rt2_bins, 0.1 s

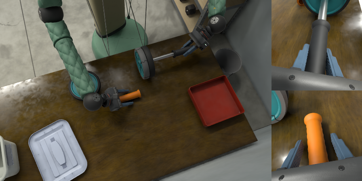R 641 -344 19, 24 79 -56, 96 -29 0, 60. L 620 40 76, -4 -83 -56, -90 28 -34, 34. Base. Camera 891 -505 1039, -24 20 -95, 59 81 2

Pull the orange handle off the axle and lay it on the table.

0 128 128 128 128 128 128 115 128 128 128 128 128 128 200 128 128 128
